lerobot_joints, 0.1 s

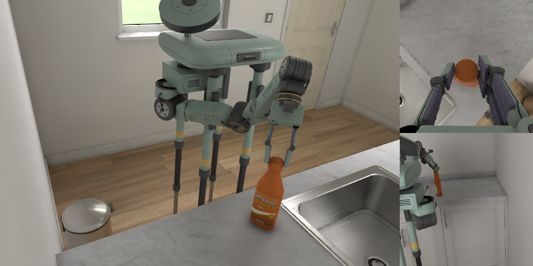R joints -118 96 31 58 108 108 19, 216 665 233, 42 41 -81, 70 -72 0, 38. Torso joints 592. Camera 747 1144 679, -45 -75 -49, -87 48 7
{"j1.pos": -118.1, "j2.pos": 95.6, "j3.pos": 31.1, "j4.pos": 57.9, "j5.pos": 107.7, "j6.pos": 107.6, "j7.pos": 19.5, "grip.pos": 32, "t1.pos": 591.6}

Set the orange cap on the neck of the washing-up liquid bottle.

{"j1.pos": -117.9, "j2.pos": 98.6, "j3.pos": 34.2, "j4.pos": 49.5, "j5.pos": 101.1, "j6.pos": 107.4, "j7.pos": 30.5, "grip.pos": 0, "t1.pos": 591.3}
